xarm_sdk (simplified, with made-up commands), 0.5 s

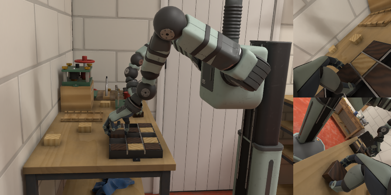R 367 -316 27, 0 -1 -100, -16 99 -1, 47, tips 13 8 104, 20 68 105, 5 68 105, -9 34 50. L 470 34 42, 0 -19 -98, -100 2 -1, 47, tips 14 -9 105, 20 -69 106, 5 -69 105, -9 -36 47. Base. Camera 489 1058 404, -12 -97 -22, -99 11 3
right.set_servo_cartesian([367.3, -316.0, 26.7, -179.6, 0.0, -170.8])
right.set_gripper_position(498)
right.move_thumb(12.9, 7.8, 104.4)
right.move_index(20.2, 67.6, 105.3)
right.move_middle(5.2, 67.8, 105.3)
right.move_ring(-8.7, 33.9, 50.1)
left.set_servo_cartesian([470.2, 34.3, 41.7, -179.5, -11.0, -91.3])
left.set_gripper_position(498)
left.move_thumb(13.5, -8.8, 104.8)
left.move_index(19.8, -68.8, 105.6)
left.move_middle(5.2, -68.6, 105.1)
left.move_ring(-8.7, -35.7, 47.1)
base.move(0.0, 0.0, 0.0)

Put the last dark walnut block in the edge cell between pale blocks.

right.set_servo_cartesian([367.6, -304.1, 66.3, -179.5, 0.0, -170.8])
right.set_gripper_position(340)
right.move_thumb(13.8, 22.7, 103.1)
right.move_index(19.6, 60.2, 104.5)
right.move_middle(5.0, 61.0, 103.7)
right.move_ring(-8.7, 35.2, 47.8)
left.set_servo_cartesian([470.5, 34.5, 40.0, -179.5, -11.0, -91.3])
left.set_gripper_position(521)
left.move_thumb(13.5, -7.7, 104.7)
left.move_index(19.9, -69.8, 105.5)
left.move_middle(5.2, -69.5, 105.0)
left.move_ring(-8.7, -35.8, 47.0)
base.move(0.0, 0.1, 0.0)
